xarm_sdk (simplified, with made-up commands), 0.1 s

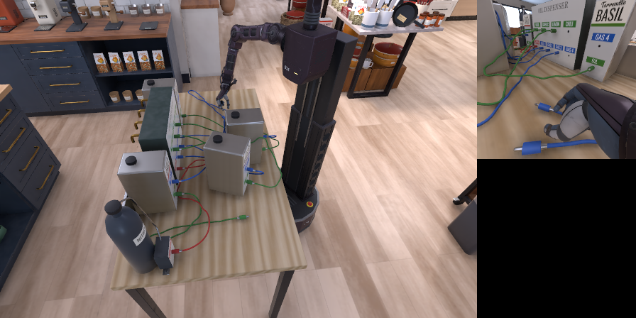R 270 -371 902, 1 60 -80, 100 2 3, 15, tips 12 20 104, 12 59 105, 6 37 63, -9 34 55, -18 33 50. Base. Camera 961 800 1830, -39 -58 -71, -83 56 0
arm.set_servo_cartesian([270.2, -370.7, 902.3, 178.0, -37.0, 92.4])
arm.set_gripper_position(158)
arm.move_thumb(12.4, 20.2, 104.2)
arm.move_index(12.4, 58.8, 104.9)
arm.move_middle(5.7, 36.8, 62.6)
arm.move_ring(-8.5, 33.7, 55.5)
arm.move_little(-18.3, 32.7, 50.3)
base.move(0.0, 0.0, 0.0)

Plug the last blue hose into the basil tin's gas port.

arm.set_servo_cartesian([297.6, -369.4, 901.9, 177.7, -38.4, 91.8])
arm.set_gripper_position(164)
arm.move_thumb(12.3, 20.0, 104.1)
arm.move_index(12.2, 58.4, 104.9)
arm.move_ring(-8.5, 33.7, 55.8)
arm.move_little(-18.1, 32.7, 50.4)
base.move(0.0, -0.1, 0.0)
